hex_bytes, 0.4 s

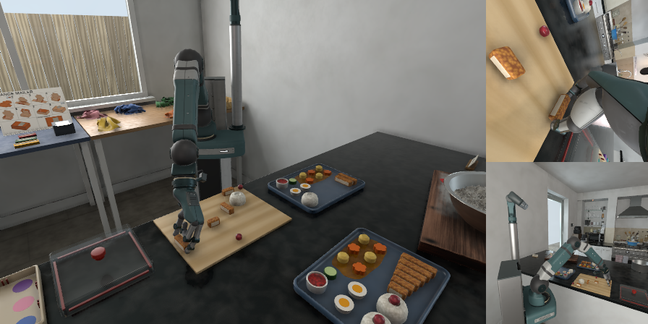R -168 493 578, -39 90 -18, 59 10 -80, 38, tips 15 10 124, 15 82 125, 7 43 70. Base. Camera 523, -1 42 91, 100 1 0

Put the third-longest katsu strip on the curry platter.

81E81F7F594CC6DD40C3B800800800800800800800800800800800800
